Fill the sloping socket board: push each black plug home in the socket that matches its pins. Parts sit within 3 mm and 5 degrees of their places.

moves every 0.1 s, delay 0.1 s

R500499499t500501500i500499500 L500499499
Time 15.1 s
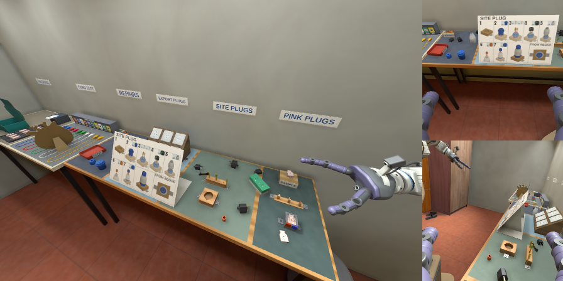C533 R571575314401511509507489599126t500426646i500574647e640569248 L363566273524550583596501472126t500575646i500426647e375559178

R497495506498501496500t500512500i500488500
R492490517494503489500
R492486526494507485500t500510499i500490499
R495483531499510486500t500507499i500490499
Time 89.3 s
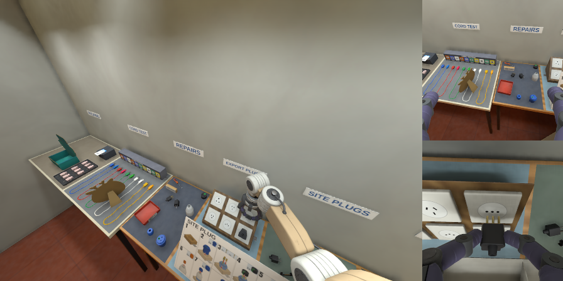C533 R546667342502600502587499450022t500480645i500519646e563610276 L363566277524550583596500472126t500575646i500426647e378548175

R502503503t500514495
R502503503
R503503503
hold
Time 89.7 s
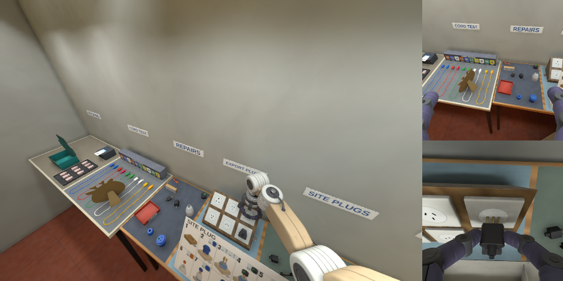C533 R546669344501600501587499450022t500480646i500519646e563609277 L363566277524550583596500472126t500575646i500426647e378548175

hold
Rt500518493i500474488
Rt500521491i500469485
R502500500t500526487i500463479
R502503501t500528486i500460476
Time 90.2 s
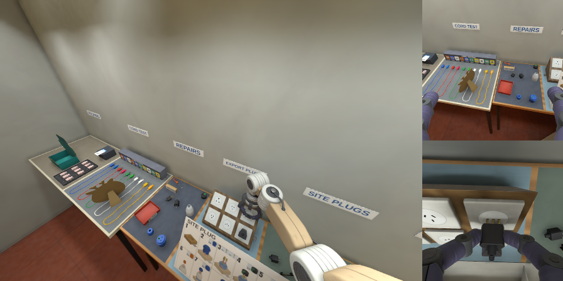C533 R547669344501600501587500450021t500481646i500519646e563609278 L363566278524550583596500472126t500575646i500426647e378548175

R503505503t500531484i500457472
R504506505
R505507505t500530484
R505508505
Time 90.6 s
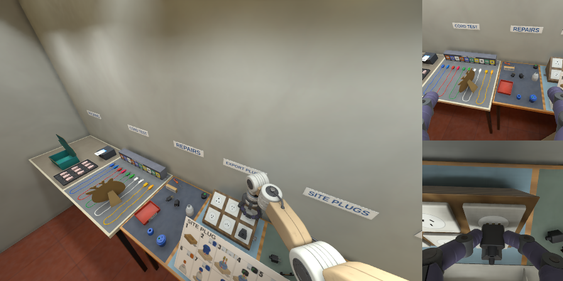C532 R547671346501600501587499450021t500481645i500519645e564608280 L363566278524550583596500472126t500575646i500426647e378548176

R505509506
hold
R504505504501501500500
hold
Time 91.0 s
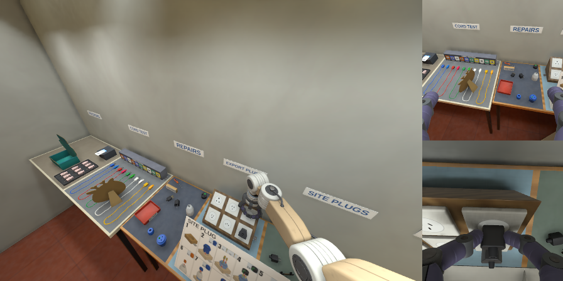C532 R548672347501600501587500451020t500482645i500519645e564607282 L363566278524550583596501472126t500575646i500426647e379548176

hold
R503503502500500500500t500522490i500467484
R501498499t500507498i500489497
R498488493503501498500t500499500i500501500
R498476486507502498500t500497500i500503500
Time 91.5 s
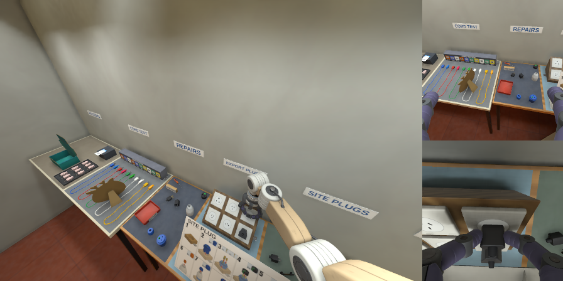C532 R548671346501600501587500450022t500481645i500519645e564608280 L363566278524550583596501472126t500575646i500426647e378548176

R511467480511508505500t500496499i500505499
R530468475513516512500t500484500i500516501
R543482474511526514500
R545496472507533513500t500490501i500511501
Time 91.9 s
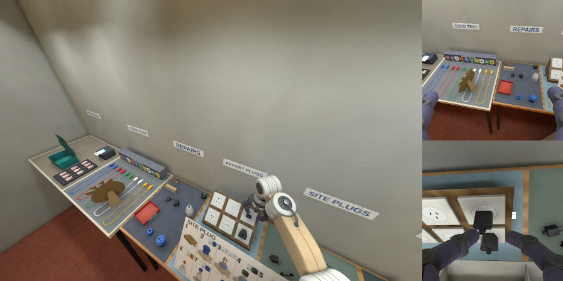C533 R552660340496599515580512442036t500473645i500526646e566616265 L363566277524550583596500472126t500575646i500426647e378548175

R537510472501536509500
R529520471496538506500
R522527471492538503500
R517532472489536501500
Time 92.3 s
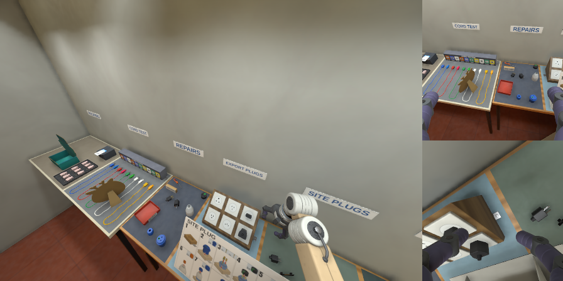C533 R567663328492597523540524412057t500463646i500536647e565620249 L363566278524550583596500472126t500575646i500426647e378548175

R513536473487535500500
R509536475487532500500e512499503
R506531479488527500500
R504522485491519499500
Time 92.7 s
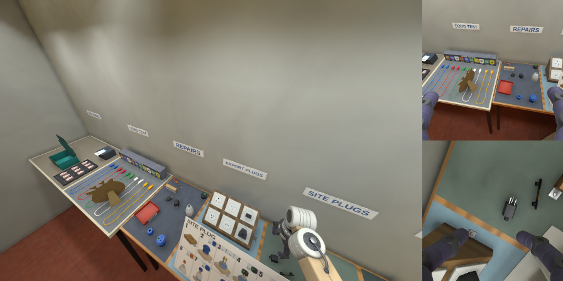C533 R572678317499600508492508401057t500463646i500536647e572620246 L363566278524550583596501472126t500575646i500426647e378548175

R502512492495510499500
hold
hold
hold
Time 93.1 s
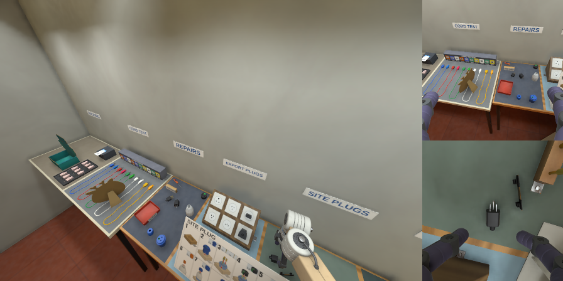C533 R573684313500600500474500403057t500463646i500536647e572620248 L362566278524550583596501472126t500575646i500426647e378548175

hold
hold
R501499500
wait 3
R501512499t500505500i500495500
R501525499e479499508
R501531499t500505500i500495500e473497512
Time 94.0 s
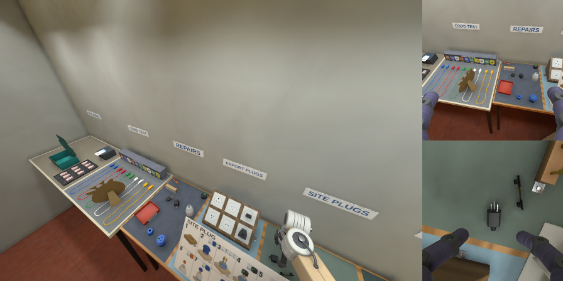C533 R573688313500600500474500403052t500465646i500534647e568620249 L362566278524550583596501472126t500575646i500426647e378548175

R501530498t500505500i500495500e474496513
R500526498t500505500i500495500
R500519498t500505500i500495500
R501509499t500505500i500495500
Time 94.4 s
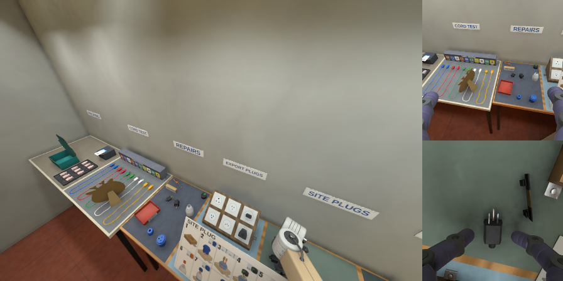C533 R573699313500600500474499403040t500472646i500529647e560618254 L363566278524550583596500472126t500575646i500426647e378548175

Rt500505500i500495500
Rt500505500i500495500
Rt500505500i500495500
Rt500505500i500495500
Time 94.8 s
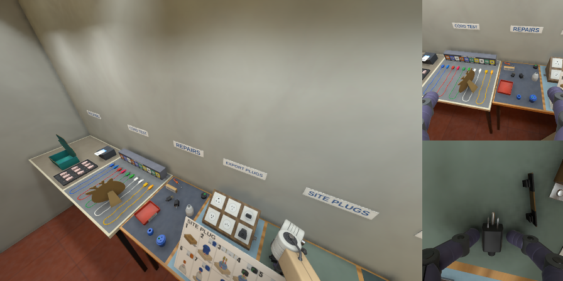C533 R573701313500600500474500403028t500478646i500523647e560618254 L363566278524550583596501472126t500575646i500426647e378548175

Rt500505500i500495500
R501500500t500505500i500495500
Rt500509496i500487495
Rt500521490i500469485
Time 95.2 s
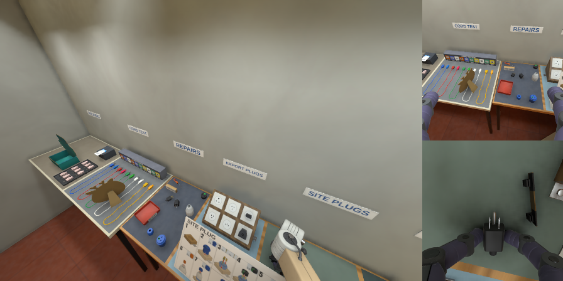C533 R573701313500600500474500403021t500482647i500520647e560618254 L363566278524550583596500472126t500575646i500426647e378548175

Rt500530482i500455471
Rt500530482i500455470
Rt500531482i500455470
R501499499t500530483
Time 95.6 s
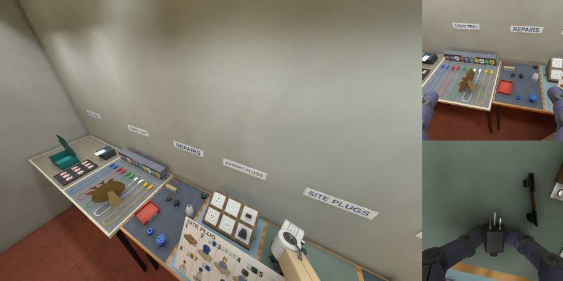C533 R573701313500600500474500403017t500485645i500519646e560618254 L363566278524550583596500472126t500575646i500426647e378548175

Ri500454470
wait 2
R501485500
R502471500500497500500
R505466501501487499500
R507471501502476498500
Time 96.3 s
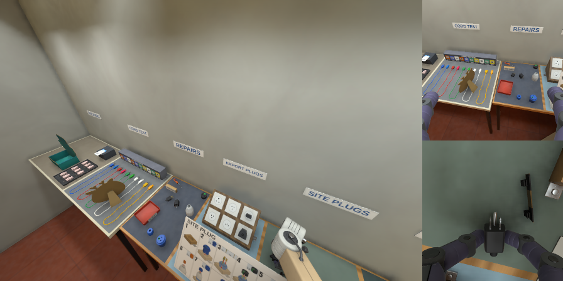C533 R573695313500600500475500403017t500485645i500519646e562619252 L363566278524550583596500472126t500575646i500426647e378548175

R509483501502468497500
R510494501502464497500
R510501502502463497500
R510502502502462496500
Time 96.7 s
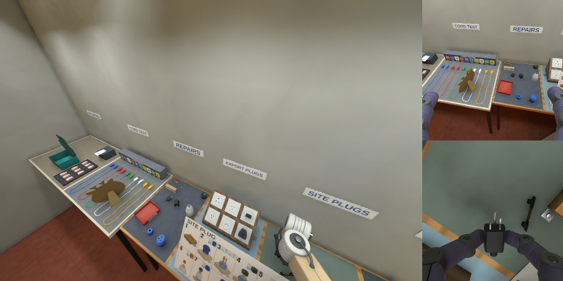C533 R577688314504600504523503403017t500485645i500519646e570620247 L362566278524550583596501472126t500575646i500426647e378548175

R510502502503463496500
R510502502503463497500
R508502503502463498500
R507501504501463497500
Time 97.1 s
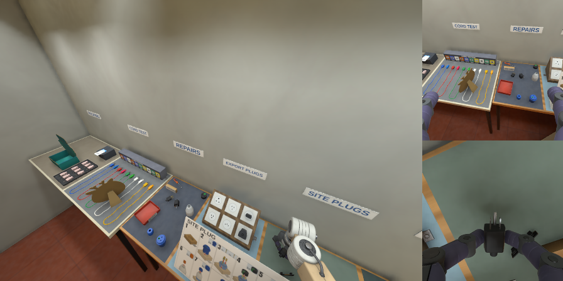C533 R581689315505599510570504428017t500485645i500519646e571621244 L362566278524550583596500472126t500575646i500426647e378548175

R506501506501463497500e506500499
R505500508500463498500e506499504
R502498512499463499500
R498497516497464499500
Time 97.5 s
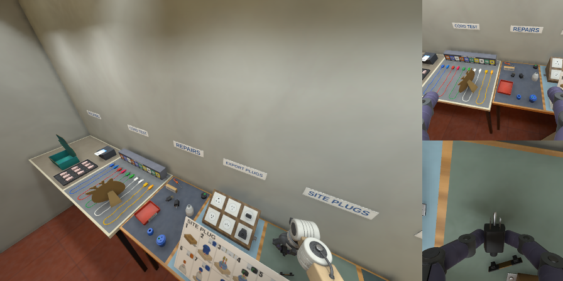C533 R582690318503599512597500474017t500485645i500519646e573620246 L362566278524550583596501472126t500575646i500426647e378548175

R489499524493469500500
R483504528490475500500
R486516521492485500500
R495526508496495500500
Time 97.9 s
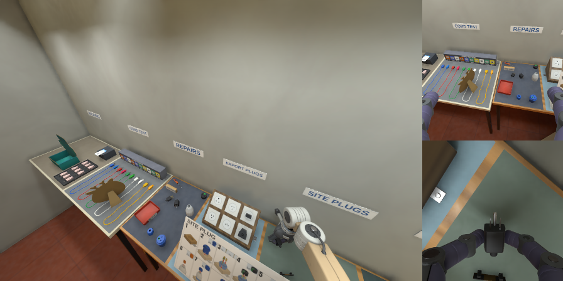C533 R577692328500600502599500516017t500485645i500519646e575617262 L362566278524550583596501472126t500575646i500426647e378548175

R499525501
R501517499
R501507499
R501502499
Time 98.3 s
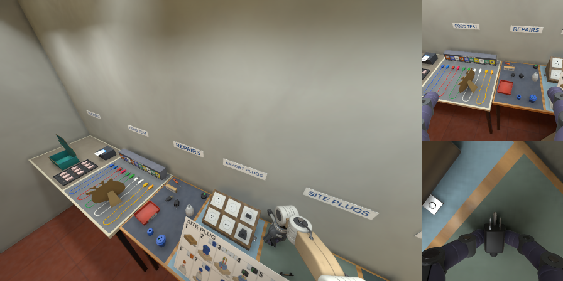C533 R577701329500600500598500517017t500485645i500519646e575615267 L362566277524550583596501472126t500575646i500426647e378548175

hold
hold
Rt500523489i500463479
R501499499501500501500t500508497i500486495
R501497498509500502500t500499500i500501500
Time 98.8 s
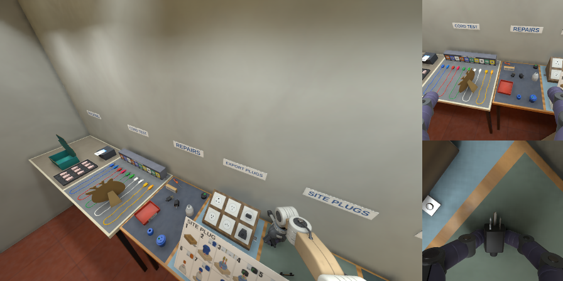C533 R577701329500600500599500517018t500484645i500519646e575615266 L362566278524550583596500472126t500575646i500426647e378548175

R502495496518500503500t500497500i500503500
R502495494527500505500t500496500i500504500e498515442
R503497494531499506500t500489500i500509500
R503500493534499506500i500507500
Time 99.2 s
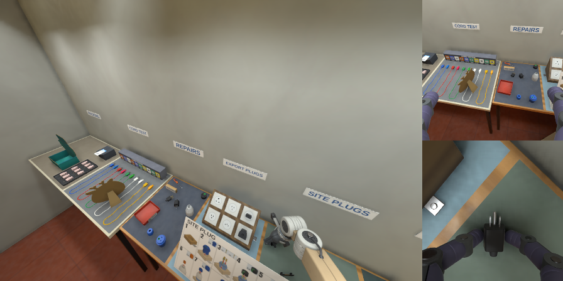C533 R577700328496598522598500517025t500481645i500522646e575619252 L362566277524550583596501472126t500575646i500426647e378548175

R503503495533500506500i500504500
R502504495527500505500
R501504496520500504500t500500501
R501503498512500502500
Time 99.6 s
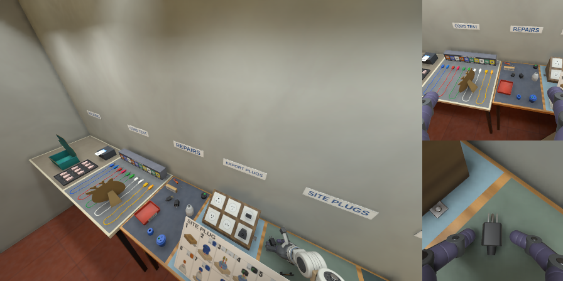C532 R577700328488577563598500518041t500471645i500528647e574620234 L362566278524550583596500472126t500575646i500426647e378548176

hold
hold
hold
R500500500t500506500i500495500
R500501501
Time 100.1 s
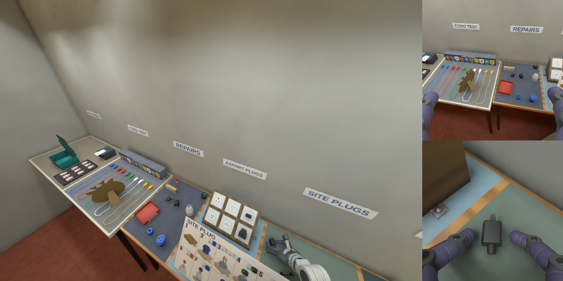C533 R577701327487572568598500518040t500472646i500528647e574620234 L362566278524550583596501472126t500575646i500426647e378548175

Rt500506500i500495500
R501500500t500506500i500495500
Rt500506500i500495500
Rt500506499i500495500
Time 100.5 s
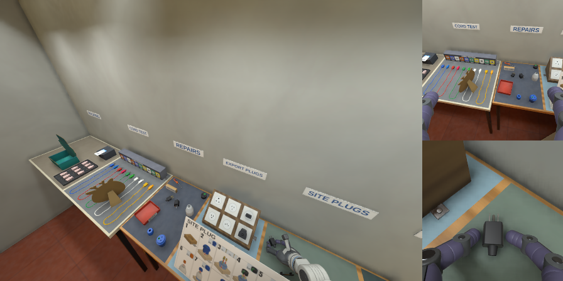C533 R577701328487572568598500518026t500479647i500522647e574620234 L362566278524550583596500472126t500575646i500426647e378548175

Rt500506499i500495500
Rt500507497i500491497
Rt500519491i500473487
Rt500529484i500458475
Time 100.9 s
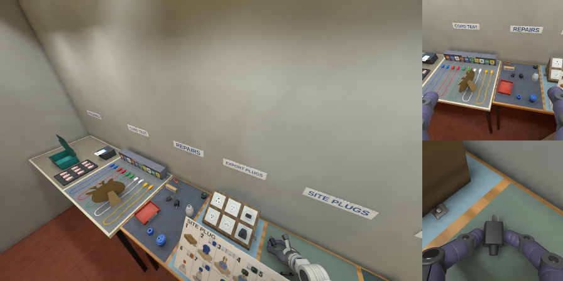C533 R577701328487572568598500518020t500483646i500519647e574620234 L363566278524550583596501472126t500575646i500426647e378548175

Rt500530484i500458474
Rt500523489i500465481
Rt500517493i500473488
Rt500514495i500478491
hold
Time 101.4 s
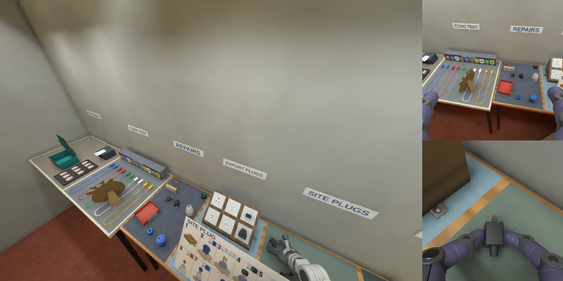C533 R577701328487572568598500518019t500484646i500519646e574620234 L362566278524550583596501472126t500575646i500426647e378548175

Rt500514494
R501497500
R501485500
R501470500501499499500
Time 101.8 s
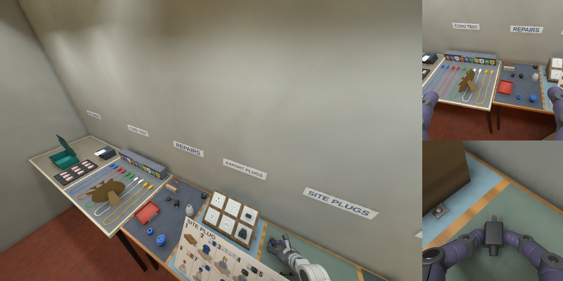C533 R577699328487572568598500518019t500483646i500519646e574620233 L362566278524550583596501472126t500575646i500426647e378548175

R502456501504495495500
R504448502508491491500t500516493i500475489
R504443505512489487500t500520491i500471486e510495476
R503441507514488486500t500523489i500466482e511494479
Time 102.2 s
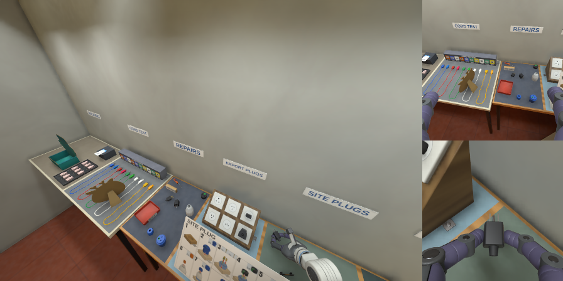C533 R578679329488567574595486527018t500483646i500519646e575619223 L362566278524550583596501472126t500575646i500426647e378548175

R498443509511494492500t500526487i500463479e504496486
R493443509506501500500t500528485i500459475e495499494
R488444509500509508500t500531482i500456471
R486448508496513514500
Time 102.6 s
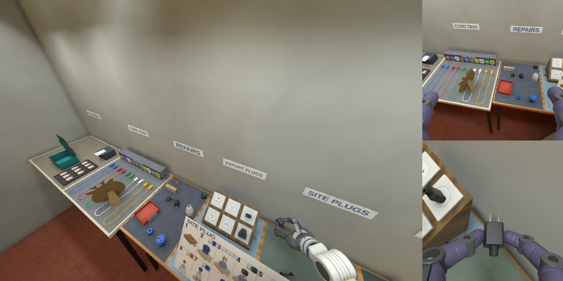C532 R576658332490560579594479528018t500484645i500519646e575618220 L362566278524550583596501472126t500575646i500426647e378548176

R487459506494514515500
R490471504494512513500t500530483
R495486502497507508500
hold
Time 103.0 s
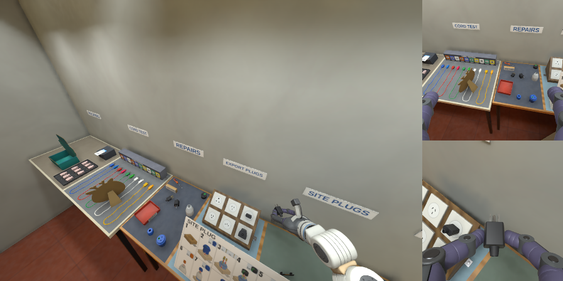C533 R571643334492565576599500511018t500484645i500519646e569619226 L363566278524550583596500472126t500575646i500426647e378548175

R501499500
hold
B500501500
B503507500
B507518500
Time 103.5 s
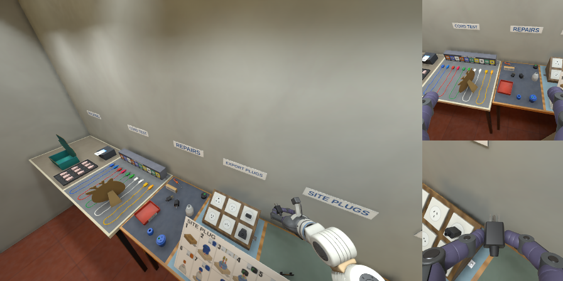C533 R571643334492564576599500510018t500484645i500519646e568619226 L362566278524550583596501472126t500575646i500426647e377548176

B512531501
B517543501
Rt500525487i500461477 B521552501
Rt500519492i500468484 B523559501
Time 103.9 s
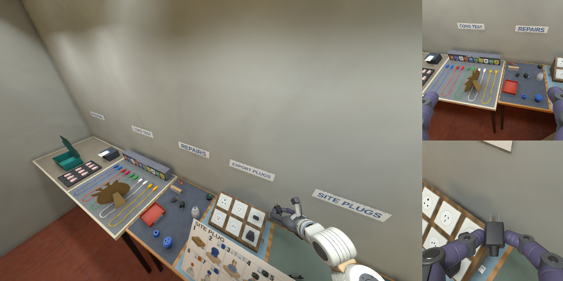C532 R570643334492564576599500511018t500484645i500519646e565619227 L362566278524550583596501472126t500575646i500426647e373548177

Rt500513495i500477490 B523561502
B523559502
B521553501
B518545501
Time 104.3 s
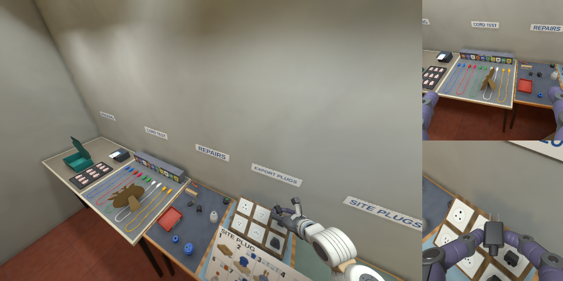C533 R571643334492564576599500510019t500483646i500519646e567619227 L363566278524550583596500472126t500575646i500426647e376548176

B513533501
B508522501
hold
hold
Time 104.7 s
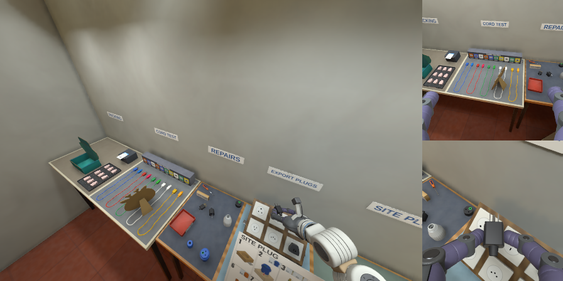C533 R572643334492565576599500510019t500483646i500519646e571619225 L364566277524550583596500472126t500575646i500426647e379548174

hold
hold
hold
hold
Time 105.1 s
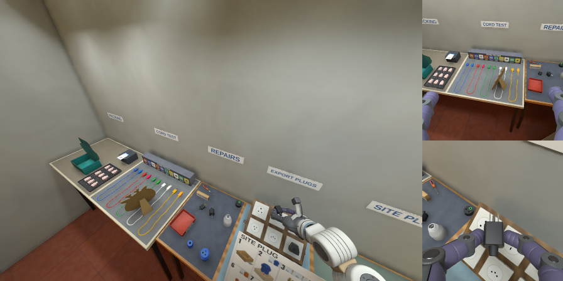C532 R571643334492564576599500510019t500483646i500519646e569619226 L363566278524550583596501472126t500575646i500426647e377548176

hold
hold
hold
hold
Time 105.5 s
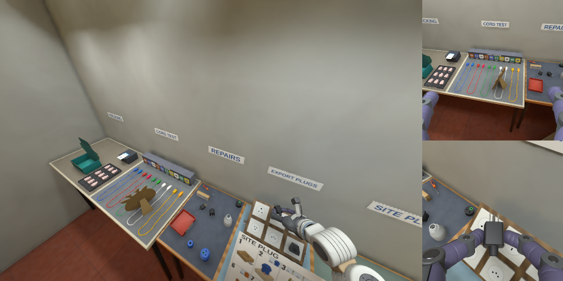C533 R571643334492564576599500510019t500483646i500519646e569619226 L363566278524550583596501472126t500575646i500426647e378548175

R500509504494505504500
R499520509488510508500
R495529514481514512500t500516493i500475488
R489533517477516513500t500519491i500470485
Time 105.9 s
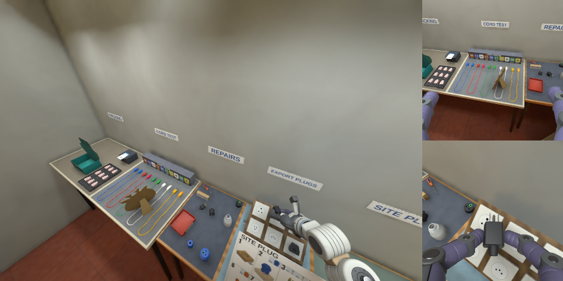C532 R571649337494572569600508501019t500483646i500519646e565620234 L362566278524550583596501472126t500575646i500426647e378548176

R480532517473517513500t500522489i500466481
R475529513473516511500t500525487i500462478
R474528501479514505500t500528485i500459474
R477530489484511499500t500531482i500456470
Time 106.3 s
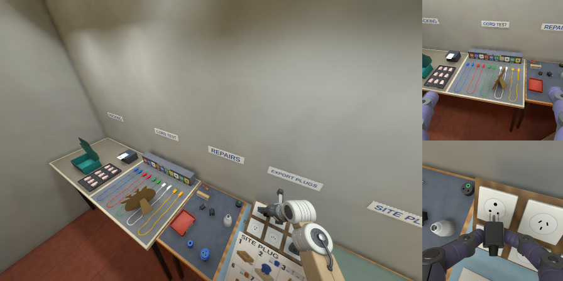C533 R561663342492591541594520473018t500484646i500518646e567619252 L363566278524550583596501472126t500575646i500426647e378548175

R484525484479509498500t500530483
R489517486472509502500
R491513491469508504500
R492515494472507504500
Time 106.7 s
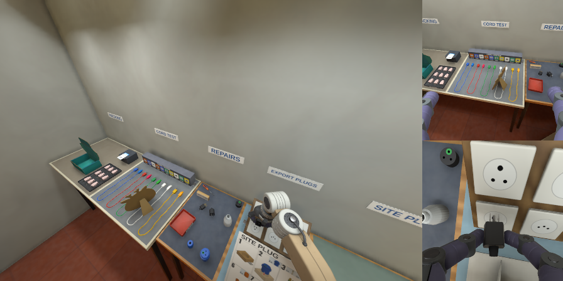C533 R555673336496599510589508455017t500484645i500518646e566615266 L362566278524550583596501472126t500575646i500426647e378548175

R495517496484505502500
R499518497496502499500
R501512498
Rt500528485i500458474
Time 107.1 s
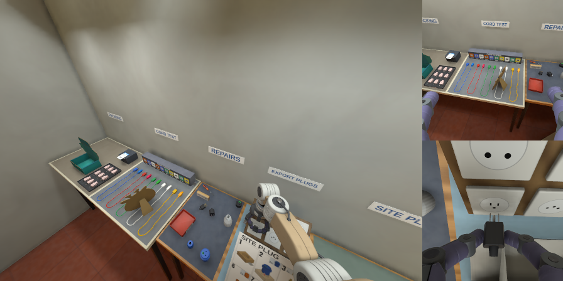C533 R553680334495599490586499450017t500484645i500518646e564612272 L363566277524550583596500472126t500575646i500426647e378548174

Rt500522489i500465481
Rt500516493i500473487
Rt500513495i500477490
R501501500
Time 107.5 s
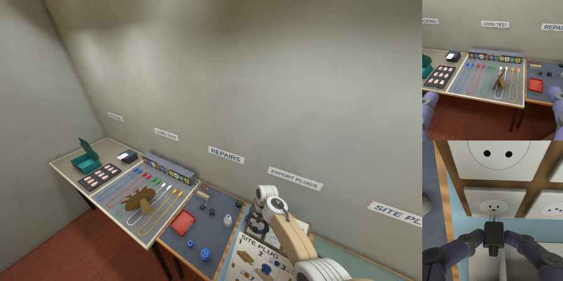C533 R553681334496599491587499450018t500483645i500518646e564612273 L363566277524550583596500472126t500575646i500426647e378548175

R502503502
R502503503501501500500
R502503503
R503504502
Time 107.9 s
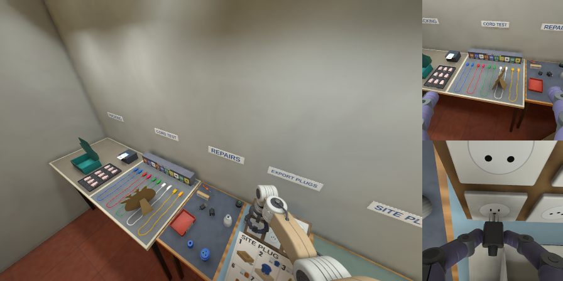C533 R554682335496600492586500449019t500483646i500518646e564611274 L363566277524550583596500472126t500575646i500426647e378548175

R503503502
R502502502
hold
Rt500518493i500474488
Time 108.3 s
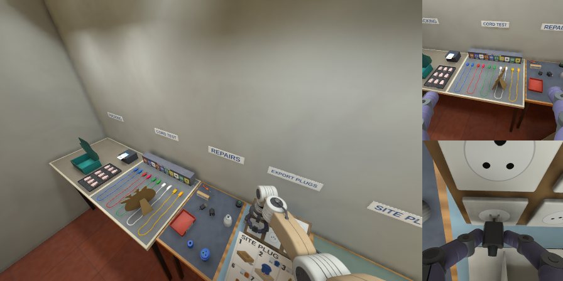C533 R554684336496600492586499449019t500483646i500518646e564611275 L363566277524550583596501472126t500575646i500426647e378548175

Rt500521490i500469484
Rt500526487i500464479
R502501501t500529485i500459475
R503504503t500531482i500456471
